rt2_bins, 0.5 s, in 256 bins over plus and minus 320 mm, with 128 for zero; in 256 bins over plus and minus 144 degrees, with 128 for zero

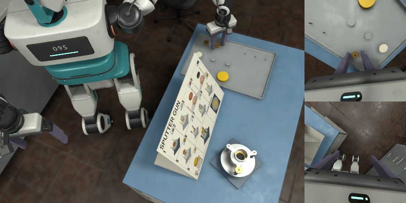R 433 -79 358, 0 0 -100, 0 -100 0, 128. L -94 620 21, 0 0 -100, 26 -96 0, 45. Base. Camera 726 337 1127, -44 -6 -89, 9 99 -12

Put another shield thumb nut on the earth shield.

0 128 128 128 128 128 128 0 128 128 128 128 128 128 255 128 128 128
